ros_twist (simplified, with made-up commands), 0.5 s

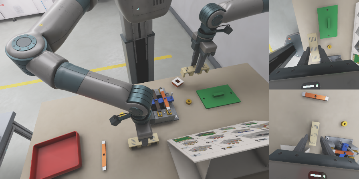R 626 -253 82, 0 0 -100, -98 18 0, 56. L 421 119 143, 0 0 -100, 98 -17 0, 37. Base. Camera 851 -314 676, -61 15 -78, 34 94 -9

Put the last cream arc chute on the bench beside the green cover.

right_twist: {linear: {x: 0.000, y: 0.001, z: 0.000}, angular: {x: 0.00, y: 0.00, z: 0.00}}
right_gripper: {position: 0.056}
left_twist: {linear: {x: -0.001, y: 0.114, z: -0.160}, angular: {x: 0.00, y: 0.00, z: 0.00}}
left_gripper: {position: 0.025}
cmd_vel: {linear: {x: 0.000, y: 0.000}, angular: {z: 0.000}}
